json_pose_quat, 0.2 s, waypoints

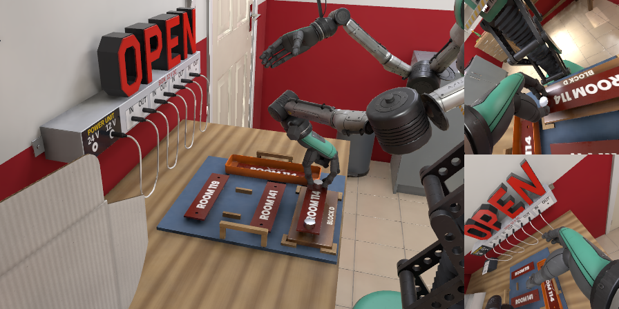R 557 -177 317, 29 87 -39, 86 -42 -31, 96, tips 15 -12 123, 21 106 124, 4 106 125, -13 107 122, -28 104 102. L 392 75 64, 1 0 -100, 98 21 1, 21, tips 15 -28 125, 24 -63 125, 6 -64 125, -10 -43 56, -22 -42 51. Base. Camera 361 1083 633, 23 -86 -45, -96 -26 2
{"right": {"position": [0.557, -0.177, 0.317], "rotation": [0.394, -0.749, -0.369, -0.385], "gripper": 0.096, "thumb": [0.015, -0.012, 0.123], "index": [0.021, 0.106, 0.124], "middle": [0.004, 0.106, 0.125], "ring": [-0.013, 0.107, 0.122], "little": [-0.028, 0.104, 0.102]}, "left": {"position": [0.392, 0.075, 0.064], "rotation": [0.003, 0.629, 0.778, 0.004], "gripper": 0.021, "thumb": [0.015, -0.028, 0.125], "index": [0.024, -0.063, 0.125], "middle": [0.006, -0.064, 0.125], "ring": [-0.010, -0.043, 0.056], "little": [-0.022, -0.042, 0.051]}, "base": [0.000, 0.000, 0.000]}

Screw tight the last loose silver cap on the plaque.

{"left": {"rotation": [0.002, 0.468, 0.884, 0.005], "gripper": 0.025, "thumb": [0.015, -0.025, 0.125], "index": [0.024, -0.066, 0.125], "middle": [0.006, -0.066, 0.125], "ring": [-0.011, -0.042, 0.056], "little": [-0.021, -0.042, 0.051]}}
